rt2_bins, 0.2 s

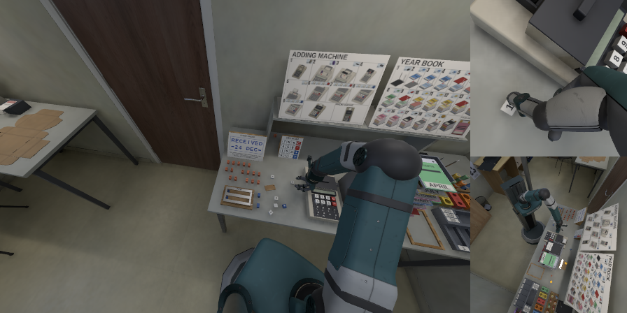R 504 187 50, -21 57 -80, 27 -75 -60, 0, tips 64 45 113, 20 47 121, 5 37 105. Base. Camera -3 218 850, 46 37 -81, 62 -79 0

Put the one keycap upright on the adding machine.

0 135 138 110 128 128 132 255 128 128 128 128 128 128 128 128 128 128 128 128
